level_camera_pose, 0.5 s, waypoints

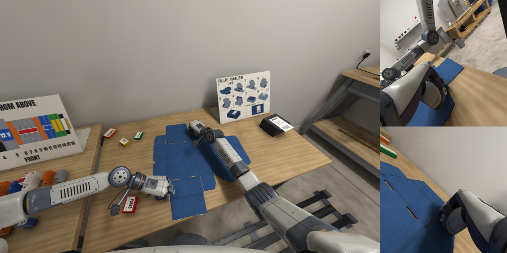R 3 607 566, -29 86 42, -51 -51 69, 0, tips 21 44 80, 16 52 126, 6 43 74, -10 40 66, -22 39 60. L -95 604 170, 33 95 -3, -94 33 9, 0, tips 21 -44 80, 18 -45 123, 6 -43 75, -10 -40 66, -22 -39 59. Base. Head 0 45. Camera 616, 0 71 71, 100 0 0
R501652392471586542449449569000t500500500i500500500m500500500r500500500l500500500 L476651293533595497406533509000t500500500i500500500m500500500r500500500l500500500 B500500500 E500500

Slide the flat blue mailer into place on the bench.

R488652389468586539444450566000i502491497l501500500 L489652284532594495407533516000t500501500i498493503r500500501
